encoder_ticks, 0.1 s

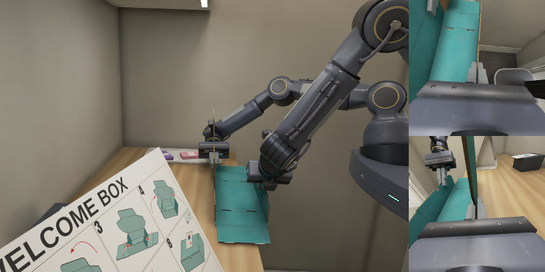R joints 36 78 12 42 39 90 55, 594 -248 867, 8 98 -20, 99 -9 -4, 3. L joints -22 62 -13 93 64 42 46, 471 -85 863, -6 -70 -71, -100 9 0, 3. Torso joints 552. Base. Camera 708 711 1222, -8 -96 -26, -100 7 4
2453,2940,2190,2528,2488,3072,2674,3,1797,2758,1896,3106,2777,2521,2569,3,552,0,0,2048

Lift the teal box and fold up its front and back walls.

2456,2951,2194,2518,2489,3078,2664,0,1807,2766,1901,3101,2782,2525,2564,0,552,0,0,2048
